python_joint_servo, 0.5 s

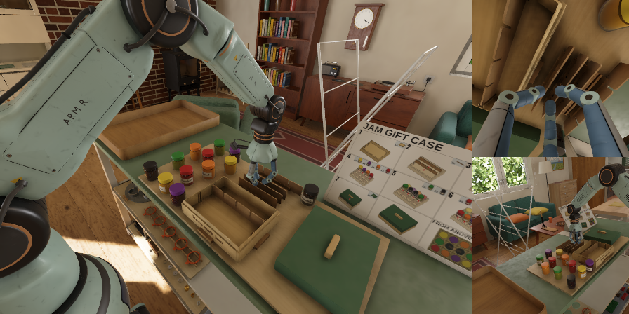R joints 6 34 91 -1 48 -5, 525 -65 86, -2 -2 -100, 100 -1 -2, 19, tips 0 -18 146, 15 9 146, -15 9 147. Torso joints 283. Base. Camera 60 -373 533, 62 56 -55, 68 -73 4
arm.servo_j([0.110, 0.598, 1.590, -0.012, 0.843, -0.095])
arm.gripper.move(0.019)
arm.move_thumb(0.000, -0.018, 0.146)
arm.move_index(0.015, 0.009, 0.146)
arm.move_middle(-0.015, 0.009, 0.147)
torso.move(0.283)
base.move(0.000, 0.000, 0.000)

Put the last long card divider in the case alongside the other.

arm.servo_j([0.099, 0.887, 1.033, 0.011, 1.095, -0.097])
arm.gripper.move(0.020)
